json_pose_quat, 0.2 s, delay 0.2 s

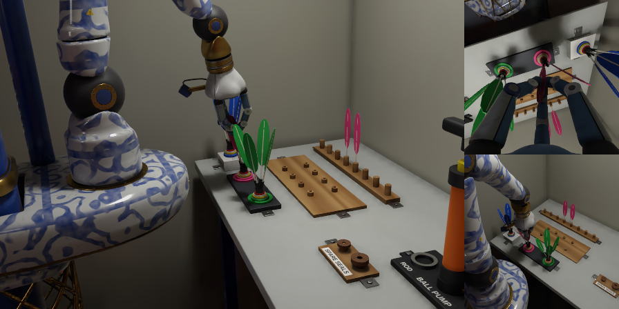R 365 65 154, 20 12 -97, 77 60 23, 1, tips 0 -7 148, 7 6 147, -6 6 147. Base. Camera -19 -911 475, 34 88 -35, 92 -38 -6
{"arm": {"position": [0.365, 0.065, 0.154], "rotation": [0.065, 0.437, 0.892, 0.098], "gripper": 0.001, "thumb": [0.000, -0.007, 0.148], "index": [0.007, 0.006, 0.147], "middle": [-0.006, 0.006, 0.147]}, "base": [0.000, 0.000, 0.000]}

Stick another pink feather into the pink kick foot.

{"arm": {"position": [0.366, 0.065, 0.153], "gripper": 0.007, "thumb": [0.000, -0.011, 0.148], "index": [0.010, 0.008, 0.147], "middle": [-0.009, 0.007, 0.147]}}
